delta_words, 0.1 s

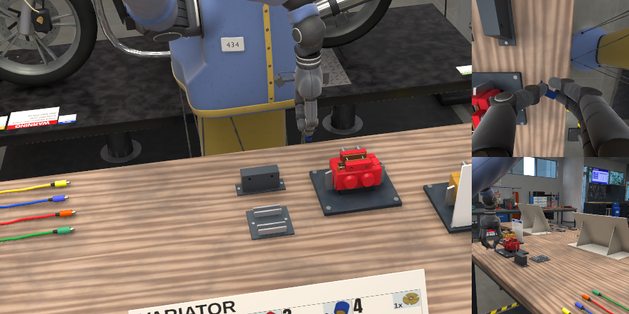R 130 939 1402, 0 100 0, -7 0 100, 7, tips 0 -17 176, 15 5 176, -15 19 178. Camera 1034, -3 59 81, 100 6 0

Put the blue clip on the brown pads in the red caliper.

R right 10 up 43 near 14 cw 14 close 7t500505498i500500500m500492498
